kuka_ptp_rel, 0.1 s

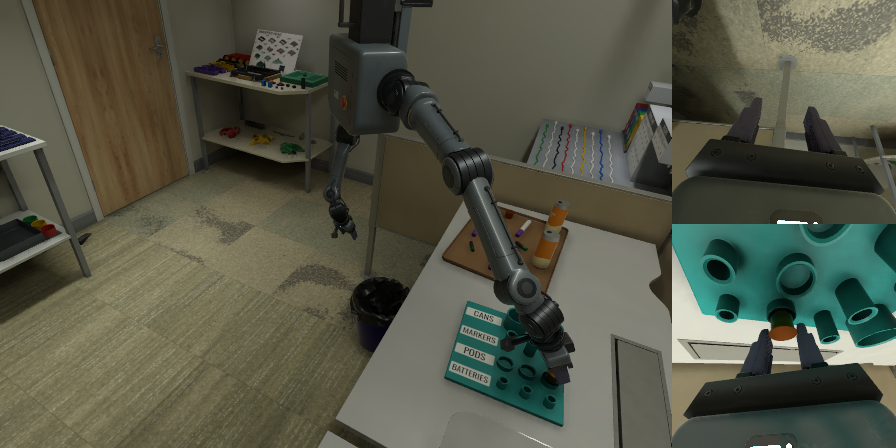R joints -8 83 -70 38 21 36 117, 204 -885 778, 48 -14 -87, 28 96 0, 36. L joints 8 19 -125 57 34 -61 131, 69 224 441, 42 28 -87, -56 83 0, 60. Torso joints 405. Base. Camera -517 -1295 1581, 27 79 -56, 96 -29 4

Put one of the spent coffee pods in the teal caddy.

R: PTP_REL {A1 0.59, A2 -0.76, A3 0.05, A4 -0.89, A5 -0.61, A6 0.36, A7 -0.65}
R: GRIP(33.2)
